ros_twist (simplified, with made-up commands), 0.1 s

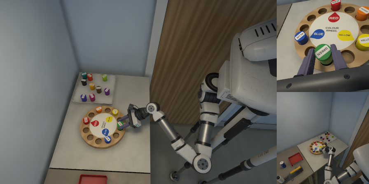R 664 249 86, 69 41 -60, 50 -86 -2, 35. Base. Camera 483 683 1029, 14 -59 -80, -94 -33 8

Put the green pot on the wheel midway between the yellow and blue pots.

twist: {linear: {x: 0.000, y: 0.000, z: -0.018}, angular: {x: 0.00, y: 0.00, z: 0.00}}
gripper: {position: 0.026}
cmd_vel: {linear: {x: 0.000, y: 0.000}, angular: {z: 0.00}}
